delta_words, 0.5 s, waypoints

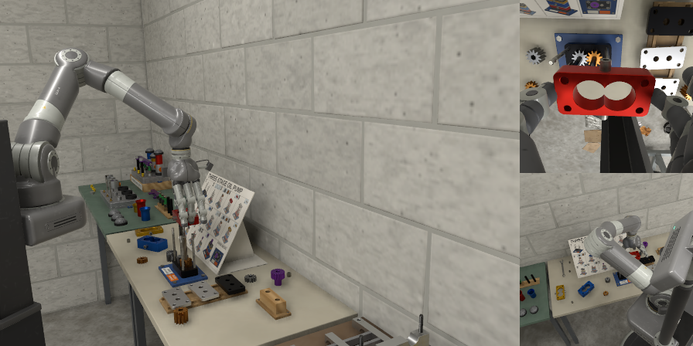R -252 417 1414, 0 100 -1, 42 -1 -91, 107, tips 0 -69 176, 30 95 176, 0 62 178, -30 95 176. Base. Camera 645, -1 21 98, 100 3 0

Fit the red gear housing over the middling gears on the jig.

R left 20 down 1 away 39 ccw 2 close 15t500526500i500500500m500460495r500500500 B500500500
